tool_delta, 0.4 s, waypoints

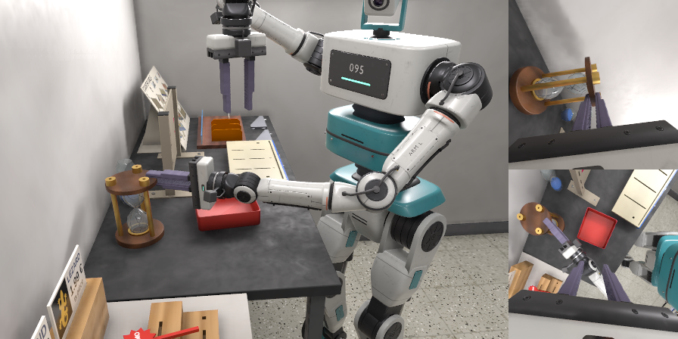R -39 287 990, 0 100 0, 90 0 44, 45. L -264 480 988, -96 3 27, -3 -100 0, 10. Base. Camera 645, 0 42 91, 100 0 0

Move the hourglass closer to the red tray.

R500501499500500500500 L512535447496495501491 B500500500
